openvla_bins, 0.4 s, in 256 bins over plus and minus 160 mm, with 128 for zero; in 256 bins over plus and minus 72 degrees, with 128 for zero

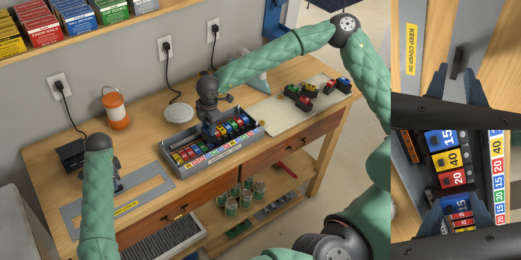R 52 -4 1349, 3 70 72, 53 59 -60, 41. L -297 194 1236, 4 69 72, -53 -60 60, 28. Base. Camera 1066, -3 -69 -72

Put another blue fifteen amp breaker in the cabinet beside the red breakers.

128 138 137 128 128 128 75 128 128 128 128 128 128 65 128 128 128
